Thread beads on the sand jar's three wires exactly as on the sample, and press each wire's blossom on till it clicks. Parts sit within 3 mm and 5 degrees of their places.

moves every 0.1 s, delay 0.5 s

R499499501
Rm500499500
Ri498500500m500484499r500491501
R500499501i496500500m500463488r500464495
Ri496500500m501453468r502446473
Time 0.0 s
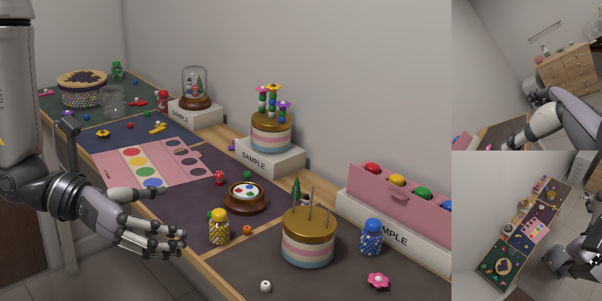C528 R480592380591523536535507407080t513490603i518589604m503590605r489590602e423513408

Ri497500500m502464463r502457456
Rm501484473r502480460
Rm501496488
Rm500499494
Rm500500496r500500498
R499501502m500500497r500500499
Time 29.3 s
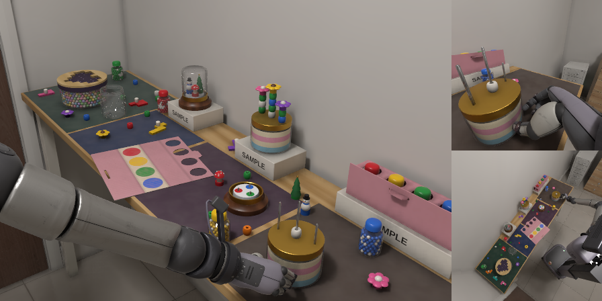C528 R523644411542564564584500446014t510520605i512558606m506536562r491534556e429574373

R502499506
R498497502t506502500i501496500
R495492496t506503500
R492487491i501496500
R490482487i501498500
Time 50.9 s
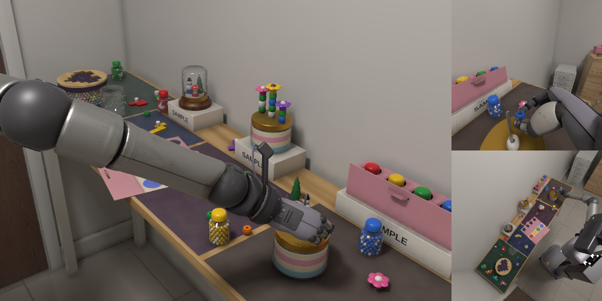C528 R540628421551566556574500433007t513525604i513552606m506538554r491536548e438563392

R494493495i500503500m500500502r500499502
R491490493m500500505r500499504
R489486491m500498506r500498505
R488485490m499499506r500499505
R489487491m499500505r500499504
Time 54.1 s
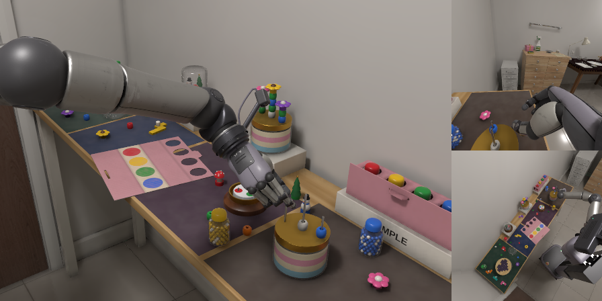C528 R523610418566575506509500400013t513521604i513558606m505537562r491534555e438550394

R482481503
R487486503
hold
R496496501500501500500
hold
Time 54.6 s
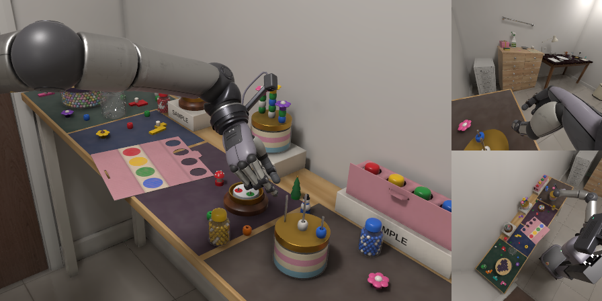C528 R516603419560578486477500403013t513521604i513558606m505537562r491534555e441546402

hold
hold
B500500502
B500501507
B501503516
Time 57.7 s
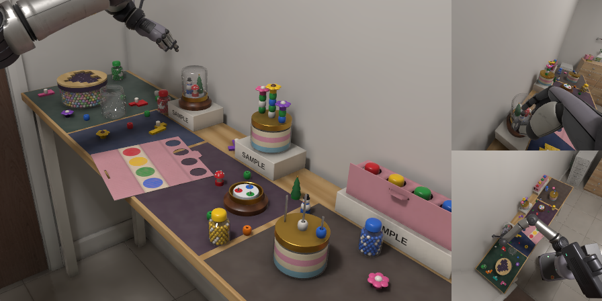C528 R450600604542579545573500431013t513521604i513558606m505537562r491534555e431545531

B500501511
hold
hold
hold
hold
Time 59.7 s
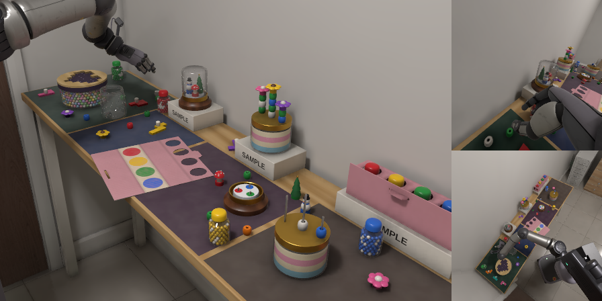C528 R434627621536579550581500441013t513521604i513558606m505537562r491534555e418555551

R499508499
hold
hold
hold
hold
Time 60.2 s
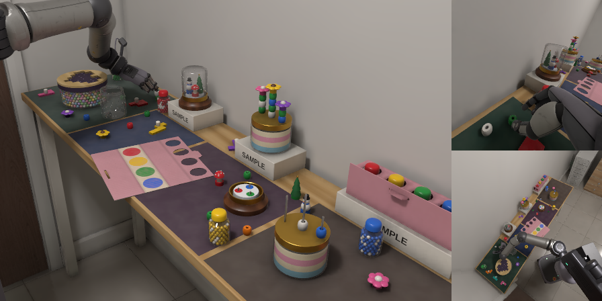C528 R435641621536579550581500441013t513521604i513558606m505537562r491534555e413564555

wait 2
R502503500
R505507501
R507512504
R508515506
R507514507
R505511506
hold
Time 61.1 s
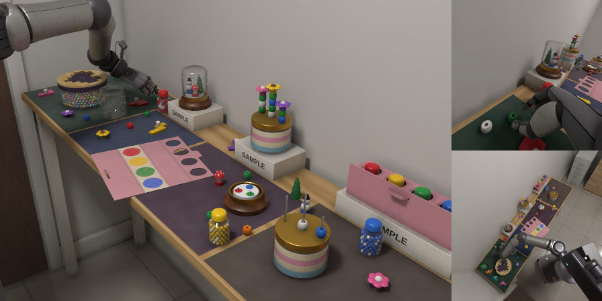C528 R435643622536579550581500441013t513521604i513558606m505537562r491534555e413565555

R501503502t500504500i500495500
R500502500t500505500i500494500
R500502500i500493500
R499501499t500504500i500493499
Rt500502499i500495498
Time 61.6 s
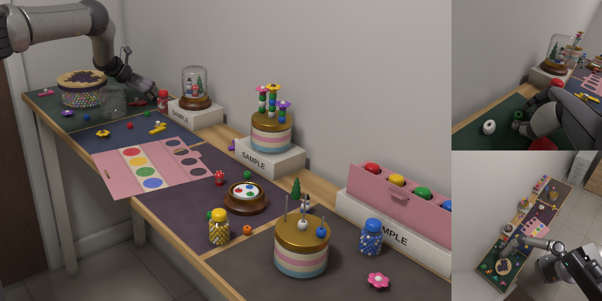C528 R438648624536579550581500441013t513521604i513558606m505537562r491534555e410570557

R499500499t500508498i501491497m500500499r500500499
Rt500514495i502487495m500500497r500500497
Rt500515495
Ri502487495m500500497
Rm500500497r500500498
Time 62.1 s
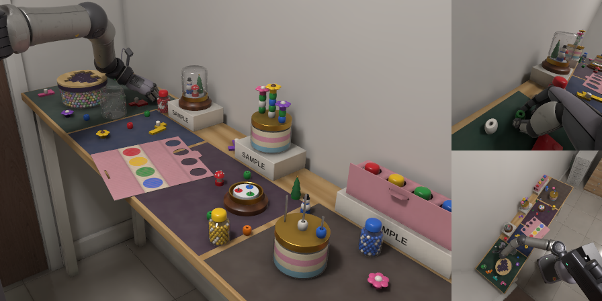C528 R438649624536579550581500441007t513524605i513552606m505537562r491534555e410571557

Rt501514496r500500498
R499498499m500500497r500500498
R498493498
R497485497m500500498r500501498
R497473495500497500500m500500498
R496461493500493500500
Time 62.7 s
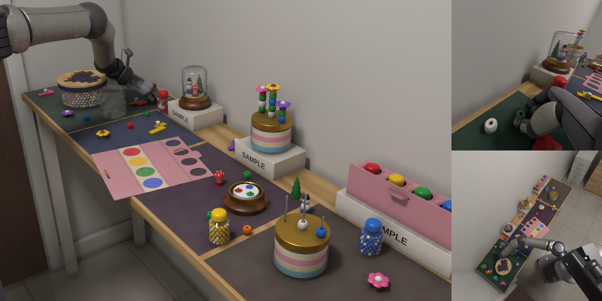C528 R438650624536579550581500441005t513526604i513550605m505537558r491534552e410571557

R497450492500487500500m500500498r500501498
R497443491500482500500e535461465
R498441491500478500500e537465458
R498441491500476500500e537471452
R498442491500475500500
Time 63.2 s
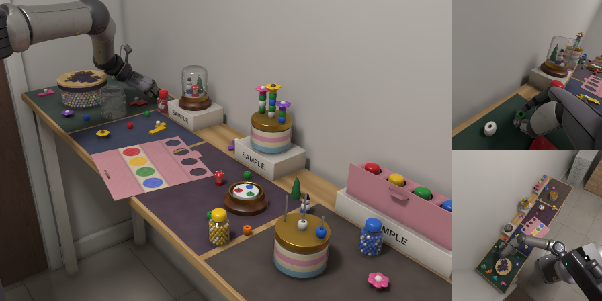C528 R438645624535579550582500442005t513526604i513550605m505537555r491535549e411568556

R497442492500474500500
R497440492500474500500
R497439492501475500500
R497441492501478500500
R497445493501482499500
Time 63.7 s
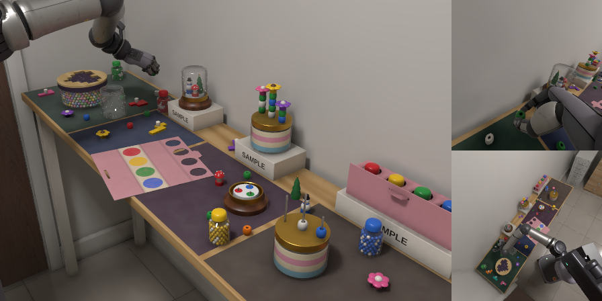C528 R437624621521579557594500465005t513526604i513550605m505537553r491536547e424554544

R497455494500488499500
R497465496
R498477497
hold
hold
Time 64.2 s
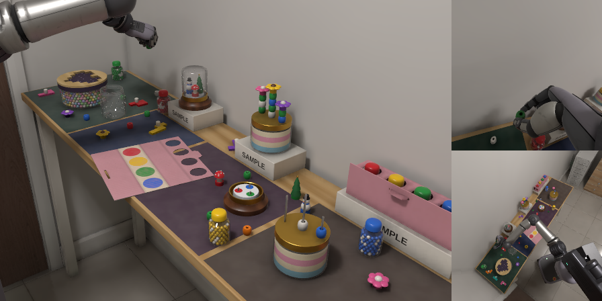C528 R436599618500579562600500499005t513526604i513550605m505537553r491536547e437551521

hold
hold
hold
B500500498
B500499492
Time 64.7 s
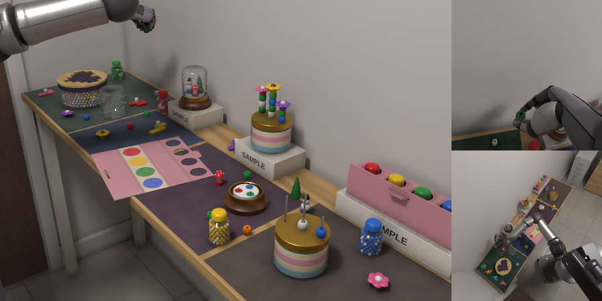C528 R435590616497579561600500505005t513526604i513550605m505537553r491536547e438551517

B501498484
B501497475
B501496467
B501495458
B502494451
B502494444
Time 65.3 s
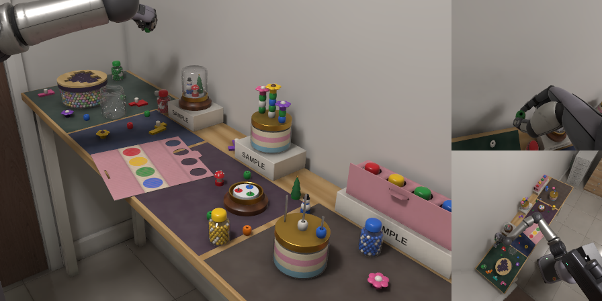C528 R437590615498579561600500503005t513526604i513550605m505537553r491536547e438551516

B502493437
B502492431
B502491427
B502491423
B502491419
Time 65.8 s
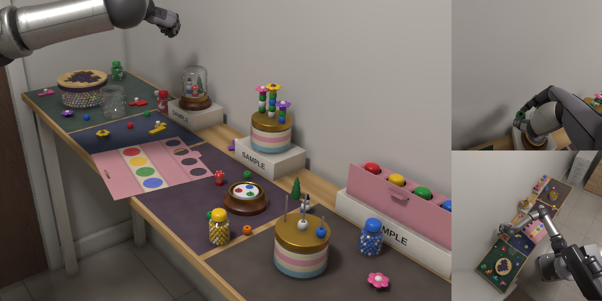C528 R458590599507579561599500489005t513526604i513550605m505537553r491536547e444551503

B503491417
B503490415
B503490415
B502490415
B502491417
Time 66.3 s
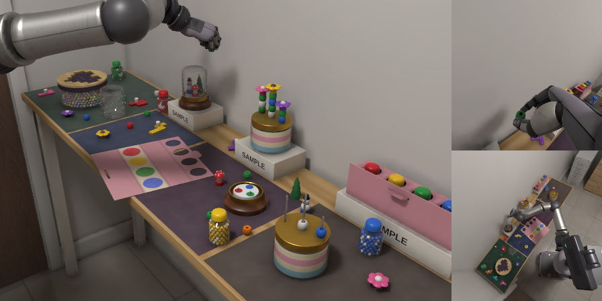C528 R490590563523579557593500463005t513526604i513550605m505537553r491536547e451551475

B502491419
B502491422
B502491425
B502492430
R499499501 B502493436
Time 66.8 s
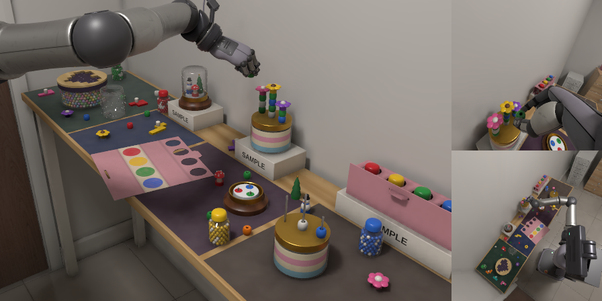C528 R513590511539579547577500436005t513526604i513550605m505537553r491536547e448551440

B502494443
Rt500515495i502488496m500501499 B502494450
B502495457
B501496465
B501497473
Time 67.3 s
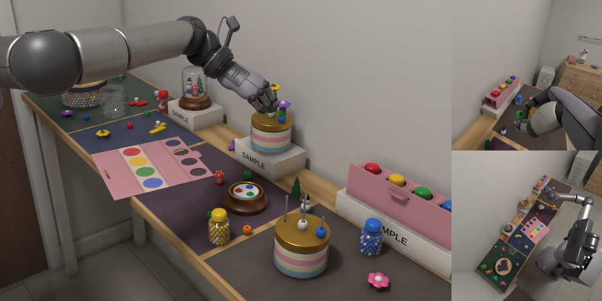C528 R518590458551579534555500417005t513526604i513550605m505537553r491536547e434551405

B501498482
B501499491
hold
hold
hold
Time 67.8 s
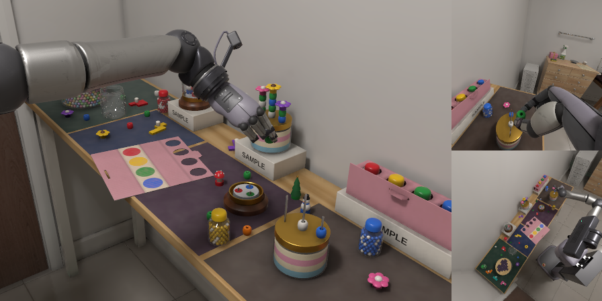C528 R516590433556579526543500410005t512526604i513551605m505538552r491536547e426551393

hold
R501506501
R504513502
R508525502
R510534502
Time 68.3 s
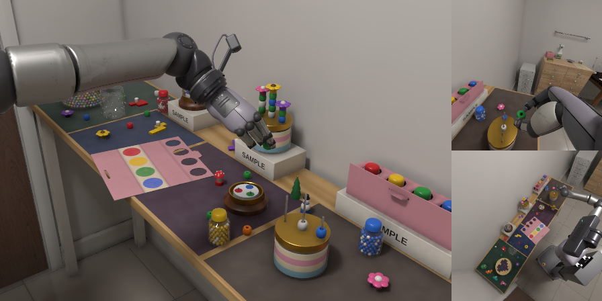C528 R515590429556579525541500409005t512526604i513551605m505538552r491536547e424551390

R511541503
R510543502
R507538502
R503532501
R501523501
R499516501500501500500
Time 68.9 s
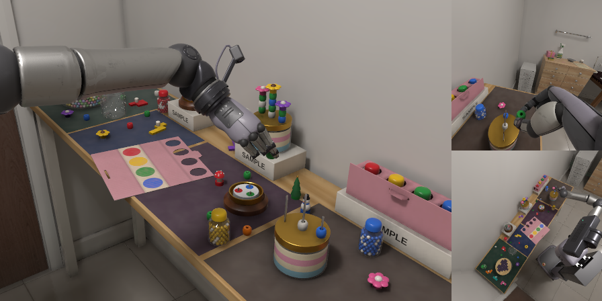C528 R517596429556579525541500409005t512526604i513551605m505538552r491536547e426551392

R499509501
hold
hold
hold
Rt502514496
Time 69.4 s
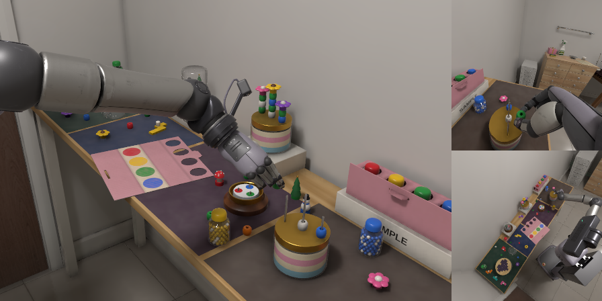C528 R520610429556579525540500409005t512526604i513551605m505538552r491536547e430551396

hold
hold
R506500504
R511501507
R515502509
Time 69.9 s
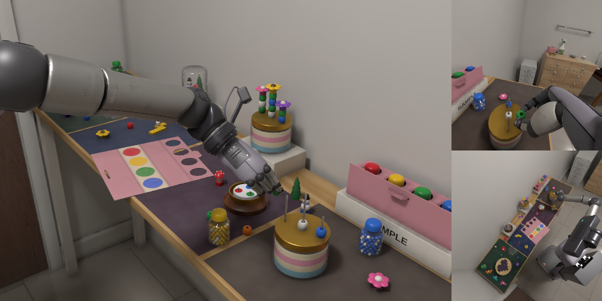C528 R520613429556579524540500408005t512526604i513551605m505538552r491536547e431552397

R514503509
R509503506
R505504503
R501505502
R500507501
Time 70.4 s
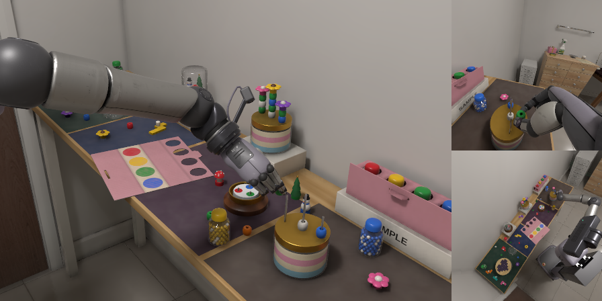C528 R523613431556579524540500408005t513526604i513551605m505538552r491536547e433551399

R499512501
R499517501
R499523501
R499526501
R500526501
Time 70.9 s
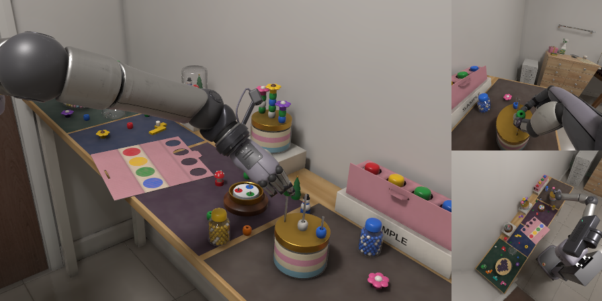C528 R525615432556579524540500408005t513526604i513551605m505538552r491536547e436551402

R500524500
R499518500
R499511500t501511497i502490497
Rt500504499i500497499
R499502501t500499500i500501500
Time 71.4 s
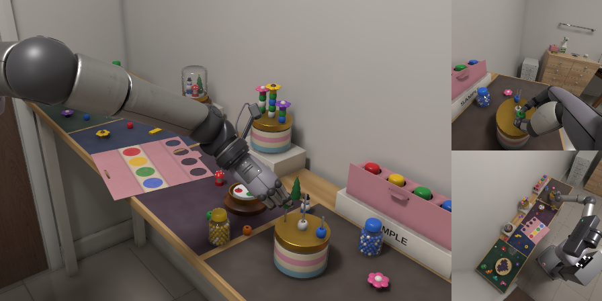C528 R525623432556579524540500408005t513526604i513551605m505538552r491536547e438552404

R500501501t500498500i499502500
Rt500497500i500503500
R499498500t500496500i500504500
R497496500t500497500i500504500m500500501r500500501
R493492498t500499500m500499504r500499504
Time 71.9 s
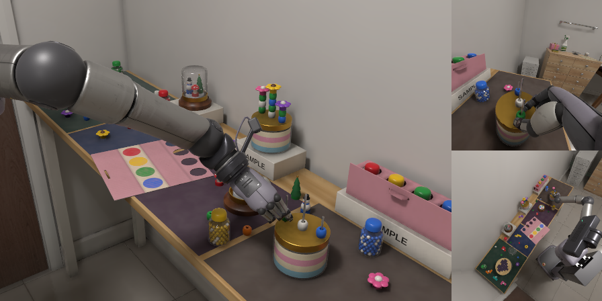C528 R525629432556579524540500408006t513526604i513552606m505538552r491536547e440555406

R490488497m500499505
R488484496r500499505
R487482497m500498504r500499504
R489485497m500499504r500499504
R491488498m500499503
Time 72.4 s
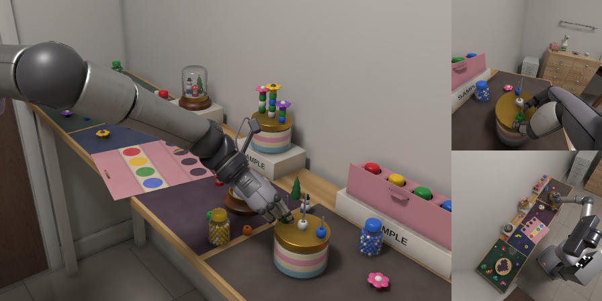C528 R525628432556579524540500408013t512521604i513557606m505538553r491535548e439555406

Rm500500502
Rm500500502
hold
R499499500m500501501
Rm500501501
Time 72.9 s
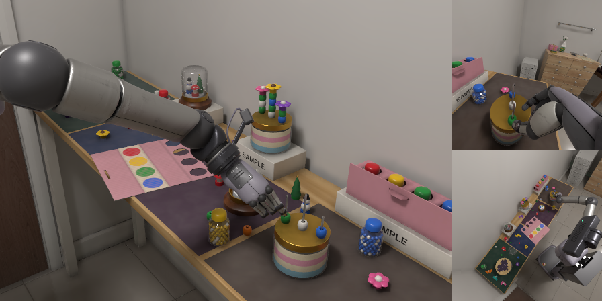C528 R521623430556579524540500408012t513521604i513558606m505536560r492534555e436553401

hold
R498499501
R494500505
R488502510500500499500t500499500e497503496
R478504517501500498500e497504496
R469506524e498505497
R458507532501501497500e500505499
R450508539501501496500
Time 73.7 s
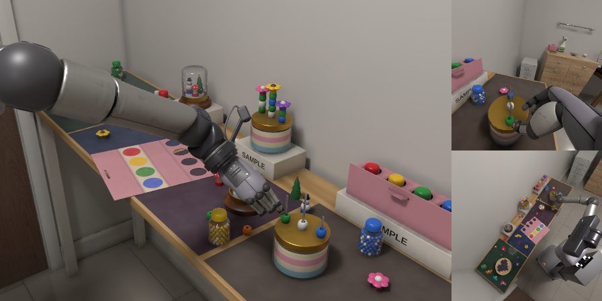C528 R520622430556579524540500408013t513521604i513558606m505536562r491534555e434553400

R444509544502502495500
R442510546502502495500
R442514545502502495500
R446518542502502495500
R458527532502501496500
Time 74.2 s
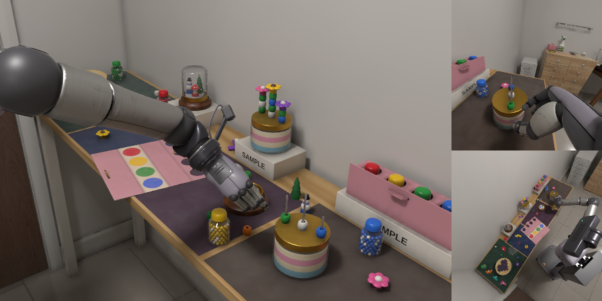C528 R510624438558577525539500408013t512521604i513558606m505536562r491534555e434555399

R472534522502501497500
R484535512
R492532506
R497524502
R498517501
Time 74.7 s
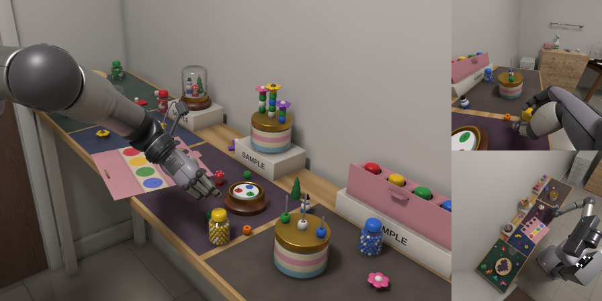C528 R490629452564573525537499407013t512521604i513558606m505536562r491534555e439555405

hold
hold
hold
hold
hold
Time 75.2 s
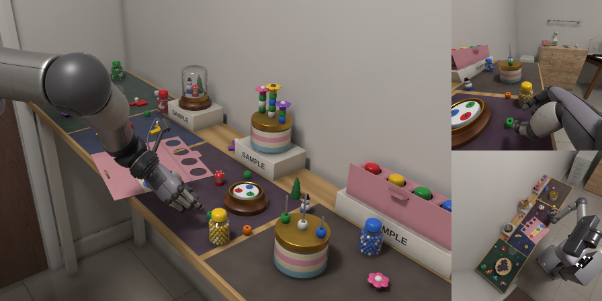C528 R483641458566571526536500407013t512521604i513558606m505536562r491534555e446562416

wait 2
R505503502
R510508504
R513512506
R514514507
R512512506
R509510504
